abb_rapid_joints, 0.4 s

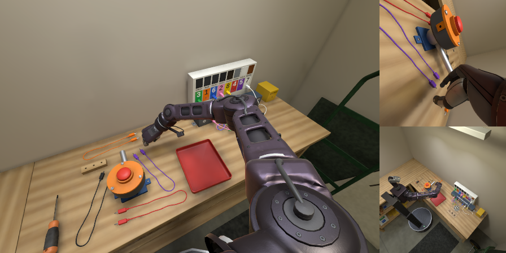R joints 72 46 -98 73 124 -36 -98, 576 -177 70, 42 1 -91, -3 100 0, 13, tips 13 22 104, 13 57 105, 6 36 63, -8 34 55, -18 33 50. Torso joints 761. Base. Head -37 46. Camera 116 -52 633, 55 -42 -72, -60 -80 0
MoveAbsJ [71.9,45.7,-97.5,72.5,123.8,-35.6,-97.9], vmax, fine, tool0;
g_MoveTo 12.7;
Set_thumb [13.0,21.6,104.4];
Set_index [12.8,57.4,105.2];
Set_middle [5.6,36.4,62.5];
Set_ring [-8.1,34.0,55.3];
Set_little [-17.9,32.9,50.3];
Set_torso [761.0];
Set_base [0.0,0.0,0.0];
Set_head [-36.9,46.0];

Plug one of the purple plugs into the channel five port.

MoveAbsJ [67.2,37.3,-93.1,63.1,125.7,-38.8,-108.5], vmax, fine, tool0;
g_MoveTo 12.5;
Set_thumb [12.9,21.8,104.3];
Set_index [12.6,57.7,105.2];
Set_middle [5.6,36.5,62.3];
Set_ring [-8.1,33.8,54.6];
Set_little [-17.3,32.9,49.6];
Set_base [-0.2,-0.2,0.0];
